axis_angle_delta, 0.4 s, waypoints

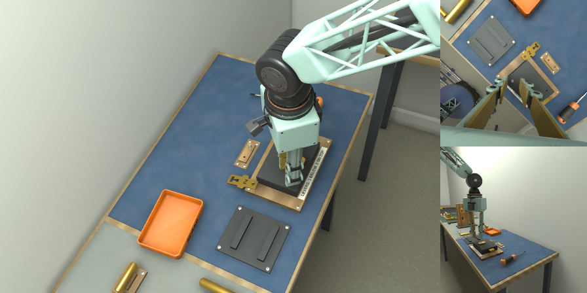R 895 -160 96, 0 0 -100, 64 -77 0, 36. Camera 683 345 990, 35 -46 -82, -88 -45 -13

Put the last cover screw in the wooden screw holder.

position: -0.5 0.2 -2.7; rotation: 0.02 0.05 1.00 1.0; gripper: 2.0
